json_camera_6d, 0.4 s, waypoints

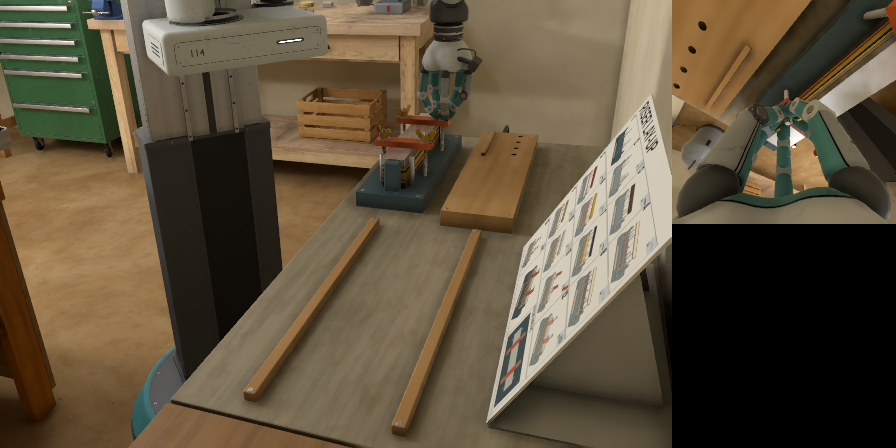R 231 -237 1381, 4 90 44, -86 -19 48, 13, tips 0 -7 147, 11 -3 147, 12 15 146, -11 14 146, -10 -2 148. Camera 491, -5 -90 -44
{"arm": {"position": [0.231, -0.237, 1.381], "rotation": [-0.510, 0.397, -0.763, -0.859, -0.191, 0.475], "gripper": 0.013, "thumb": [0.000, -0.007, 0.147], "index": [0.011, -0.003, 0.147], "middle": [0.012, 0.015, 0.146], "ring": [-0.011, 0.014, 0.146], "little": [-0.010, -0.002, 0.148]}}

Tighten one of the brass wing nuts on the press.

{"arm": {"position": [0.226, -0.234, 1.379], "rotation": [-0.969, 0.147, -0.200, -0.244, -0.416, 0.876], "gripper": 0.000, "thumb": [0.000, 0.008, 0.138], "index": [-0.009, 0.003, 0.133], "middle": [0.000, 0.000, 0.135], "ring": [0.002, -0.001, 0.135], "little": [0.012, 0.004, 0.132]}}
